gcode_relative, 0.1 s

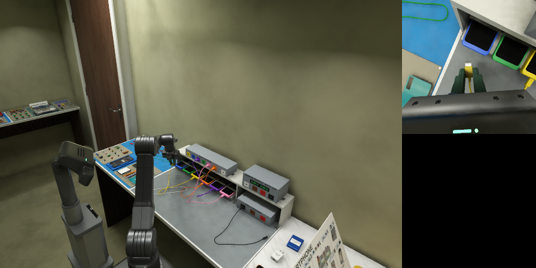R 590 418 93, 24 14 -96, 50 -87 0, 15. Base. Camera -330 -733 1013, 65 63 -43, 70 -72 1

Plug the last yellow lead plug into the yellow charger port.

G91 G1 X3.5 Y-12.8 Z17.4 A0.3 B-0.5 C-5.9 S0.2
